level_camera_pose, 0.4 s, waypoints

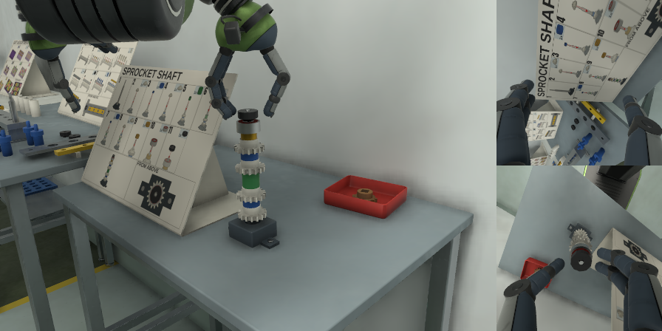R -3 125 660, 0 100 0, -99 0 15, 46, tips 0 -31 145, 12 34 146, -12 31 147. L -323 87 881, 34 72 60, -35 69 -63, 126, tips 0 75 145, 12 -74 147, -12 -74 147. Base. Camera 350, -1 32 95, 100 4 0
R499531415500600500401500515046t500500500i500500500m500500500 L419522470534572560465569437126t500500500i500500500m500500500 B500500500

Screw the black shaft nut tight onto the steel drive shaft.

R501522414499600502400499492070t500487500i500510500m500512500
